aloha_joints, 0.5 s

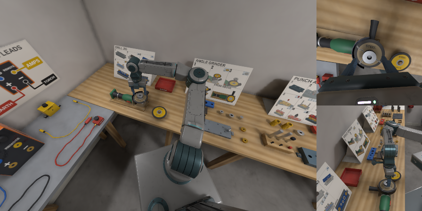R joints 36 74 94 99 -74 92 -96, 565 112 148, 0 0 -100, -36 -93 0, 74. Torso joints 545. Camera -4 130 700, 60 -17 -79, -27 -96 0
[0.632, 1.299, 1.647, 1.726, -1.287, 1.599, -1.668, 0.67, 0.545]

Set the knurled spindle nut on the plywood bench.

[0.633, 1.323, 1.606, 1.746, -1.317, 1.559, -1.660, 0.56, 0.545]
